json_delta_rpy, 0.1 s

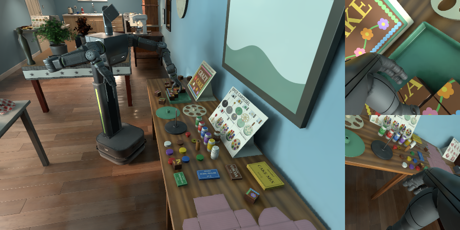R 393 -379 288, 0 0 -100, 100 0 0, 81, tips 13 -10 103, 18 89 104, 3 90 105, -11 90 102, -24 88 86. L 598 181 69, -20 -16 -97, -77 -58 25, 45, tips 13 -9 104, 19 -66 105, 6 -67 105, -8 -35 48, -18 -35 44. Base. Camera 1364 -1234 806, -42 74 -53, 87 50 2

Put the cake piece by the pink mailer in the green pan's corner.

{"left": {"position": {"x": 5.5, "y": 6.9, "z": 13.4}, "rotation": {"roll": 1.1, "pitch": -1.6, "yaw": -3.8}, "grip": 0.75}}
